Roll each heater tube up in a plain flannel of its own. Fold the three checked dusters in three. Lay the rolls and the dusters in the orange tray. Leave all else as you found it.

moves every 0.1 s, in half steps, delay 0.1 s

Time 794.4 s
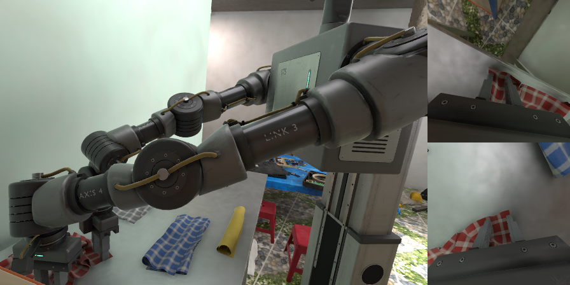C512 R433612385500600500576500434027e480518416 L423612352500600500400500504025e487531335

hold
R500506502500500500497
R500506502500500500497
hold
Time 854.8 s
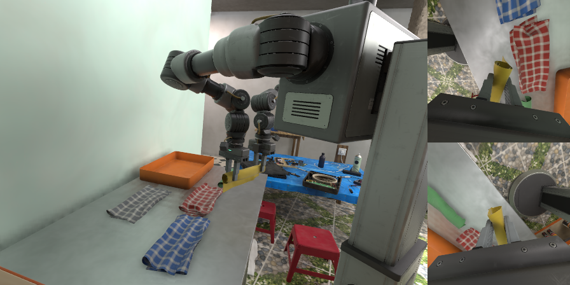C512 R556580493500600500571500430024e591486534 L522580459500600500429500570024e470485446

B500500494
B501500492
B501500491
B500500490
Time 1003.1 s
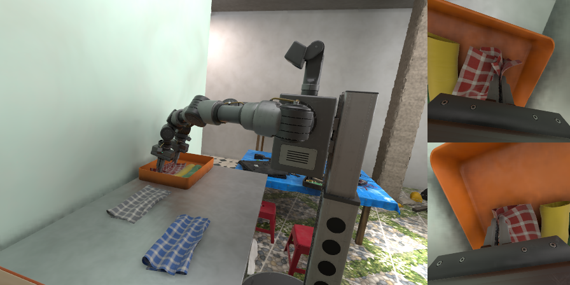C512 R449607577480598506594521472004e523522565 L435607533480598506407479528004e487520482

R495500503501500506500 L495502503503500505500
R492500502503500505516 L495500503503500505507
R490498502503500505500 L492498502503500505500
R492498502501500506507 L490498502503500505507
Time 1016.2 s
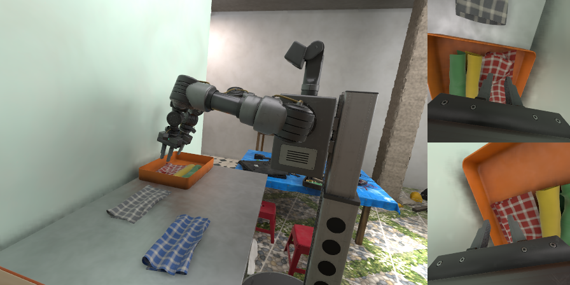C512 R452589571468594512587535464038e529504579 L444586521481598507410479538026e474501459

R555494437490524483500 L485500463497524493500
R557492434490524483505 L484498461496526491505
R557492434490524483500 L484498461494524492500
R555494437490524483500e493482477 L485498463494524492504
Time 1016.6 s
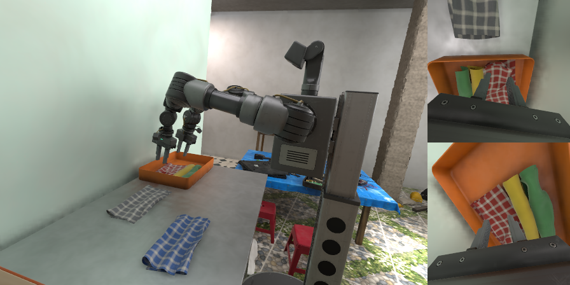C512 R462588559479597510583523449038e529503577 L442586514487599507416485552035e473500455

R550494446491522485500e494472474 L489500467497522493500
R542494454493518485500e495476476 L490500474497518495504
R530496466495512489500e498486486 L493500479496512497500
R518498478497508493500 L494500487496508497500
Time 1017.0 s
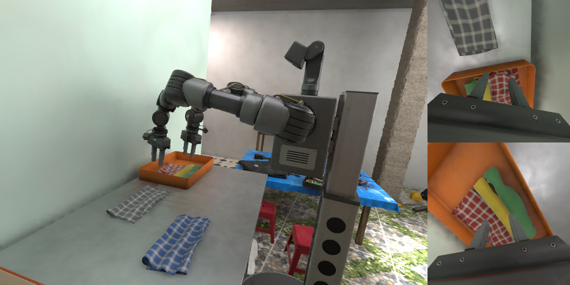C512 R472587547491599507575511435043e528499573 L439586507493600506425491565043e472499451

R509500491
hold
hold
hold
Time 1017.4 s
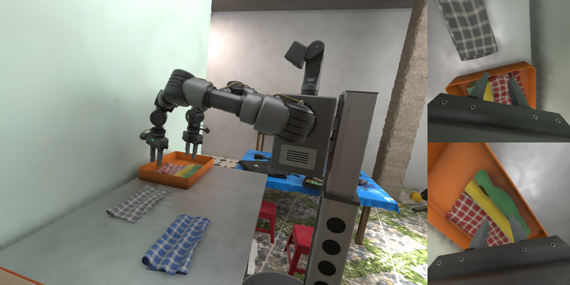C512 R475586544495600505573507432043e527498571 L438586505495600504427493568043e472499451

B500500504
B500500515
B500500531
R500500496 L499500494 B500500546
R499498492500500500500 B500500558
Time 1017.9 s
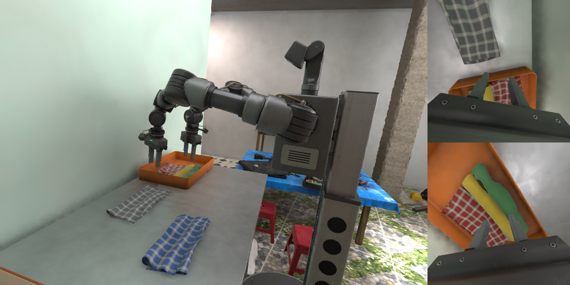C512 R471587537494600505577507437043e520498565 L437586495494600504423493563043e474499441

B500500567
L501498497 B500500572
B500500572
B500500568
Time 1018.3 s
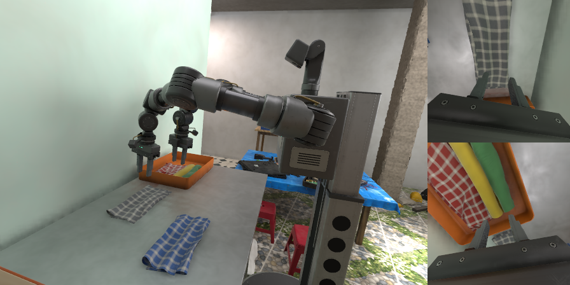C512 R461586508494600503588507453043e503498546 L436586461494600503412493547043e484499414

B500500561
B500500550
L500500504 B500500537
R500500504 B500500521
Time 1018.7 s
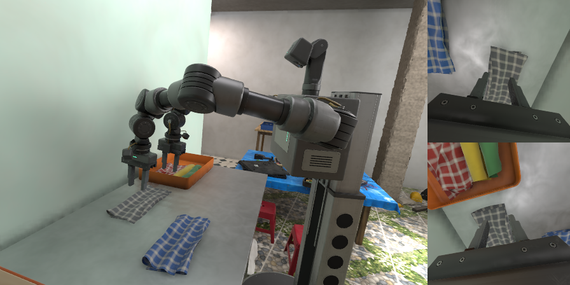C512 R457586483493600503595507469043e493498530 L441586432493600502405493531043e494499396

L500500506
R500500506
hold
hold
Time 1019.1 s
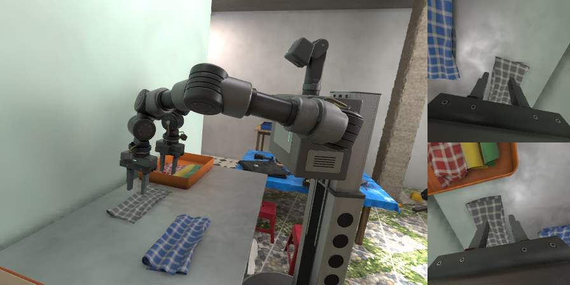C512 R457586481493600502595507471043e492498529 L442586429493600502405493529043e495499395

hold
R500510500 L500510500
R500522500 L500522502
R500540502 L502538502
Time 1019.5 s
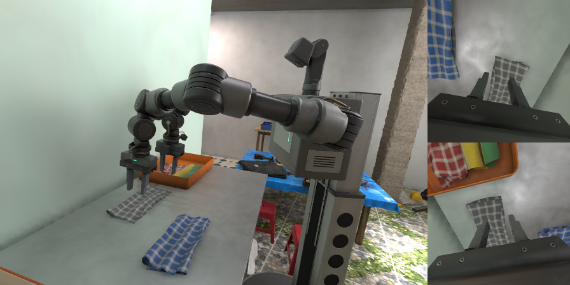C512 R457588481493600502595507471043e492499529 L442588430493600502405493529043e495501396

R500552500 L502550500
R500560500 L500558500
R500560500 L500560500
R500554500 L502556502502500502500
